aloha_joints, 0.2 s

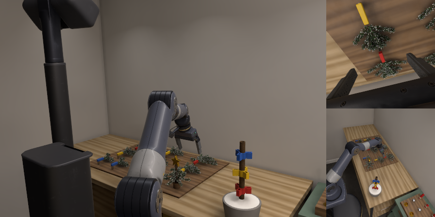R joints -26 59 41 -9 62 29, 695 278 123, 34 1 -94, -1 100 0, 110. Torso joints 507. Base. Camera -425 -516 590, 75 64 -18, 65 -76 -4
[-0.458, 1.034, 0.716, -0.162, 1.083, 0.505, 1.00, 0.507, 0.000, 0.000, 0.000]

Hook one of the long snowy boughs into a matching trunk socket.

[-0.457, 1.055, 0.685, -0.156, 1.095, 0.485, 1.00, 0.507, 0.000, 0.000, 0.000]
